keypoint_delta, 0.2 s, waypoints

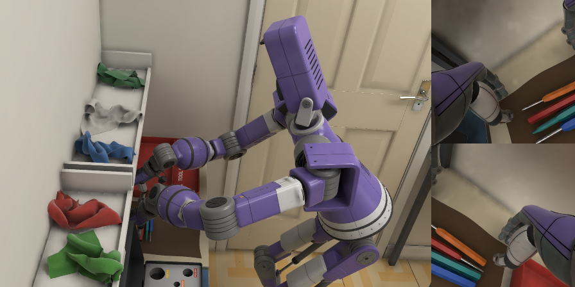R -175 1262 1340, 0 100 0, -100 0 -3, 29, tips 15 25 124, 21 69 126, 4 69 126, -12 70 121. L -168 1257 1160, 0 100 0, 100 0 2, 29, tips 15 -25 124, 21 -69 126, 4 -69 125, -12 -69 122. Base. Camera 1305, 6 59 80, 100 -9 0

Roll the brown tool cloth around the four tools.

R498513504503499499494499499t500499501i500500500m500500500r500500500 L492516500505500502496500501t500500500i500500500m500500500r500500500 B500500500
